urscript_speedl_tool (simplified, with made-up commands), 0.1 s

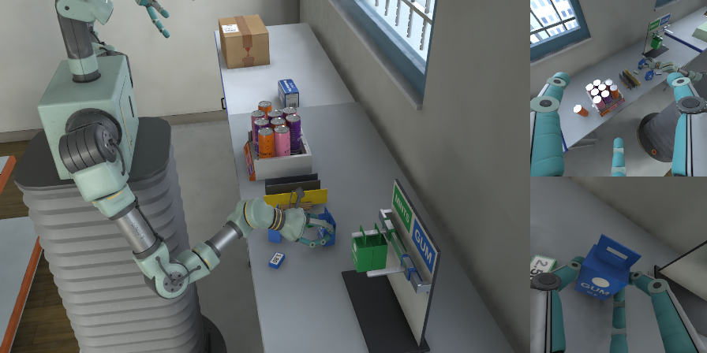R 134 993 1135, 88 45 16, 18 0 -98, 42, tips 0 -60 149, 11 7 147, -11 8 147. L -298 498 1593, 74 58 -34, -15 -34 -93, 142, tips 0 82 147, 71 -41 147, -71 -41 147. Base. Camera 1047, -2 57 82, 100 4 0

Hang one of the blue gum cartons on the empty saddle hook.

right: speedl(in_tool([0.000, 0.000, 0.000, 0.00, 0.00, 0.00]), a=5)
right: rq_move(208)
right: set_thumb([0.000, 0.017, -0.001])
right: set_index([0.000, 0.000, 0.000])
right: set_middle([0.000, 0.000, 0.000])
left: speedl(in_tool([0.000, 0.000, 0.000, 0.00, 0.00, 0.00]), a=5)
left: rq_move(0)
left: set_thumb([0.000, 0.000, 0.000])
left: set_index([0.000, 0.000, 0.000])
left: set_middle([0.000, 0.000, 0.000])
set_base([0.000, 0.000, 0.00])
